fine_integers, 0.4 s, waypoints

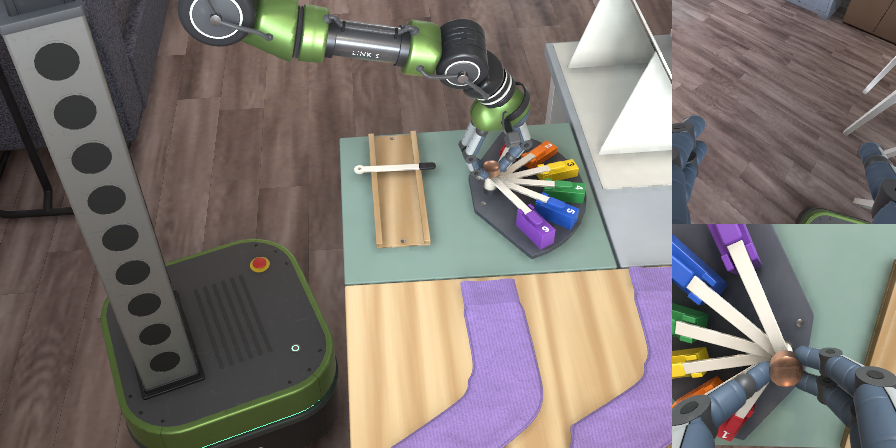R 478 -351 843, -4 1 -100, -99 14 5, 17, tips 0 -17 144, 12 18 145, -12 15 145. L 311 420 991, 69 13 -71, 18 -98 0, 126, tips 0 75 145, 12 -74 147, -12 -74 147. Base. Camera -58 -1256 1780, 20 67 -71, 93 -35 -7
47821,-35080,84301,20361,-23557,-559,1662,0,-1735,14385,1152,1770,14547,-1151,1504,14488,31150,42036,99055,-28322,-2535,-11645,12610,0,7518,14543,1151,-7409,14653,-1151,-7410,14652,0,0,0

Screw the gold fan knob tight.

47751,-35154,84442,19824,-24080,-434,159,0,810,13119,1151,-187,13697,-1151,-116,13808,31115,42042,99059,-28324,-2535,-11650,12610,0,7519,14542,1151,-7410,14652,-1151,-7410,14652,-23,4,2
